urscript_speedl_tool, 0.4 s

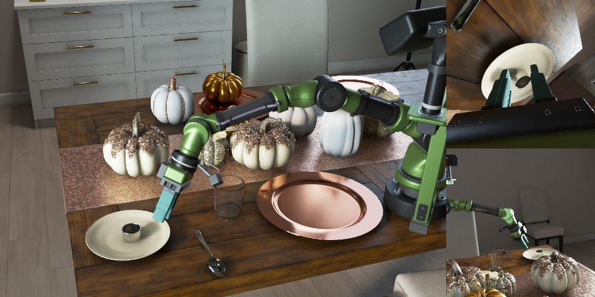R -131 714 1045, -39 87 -30, -18 -39 -91, 34. Camera 1552, 1 46 89, 100 -2 0

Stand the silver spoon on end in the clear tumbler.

speedl(in_tool([0.108, -0.021, -0.017, 0.07, 0.68, 1.26]), a=5)
rq_move(163)
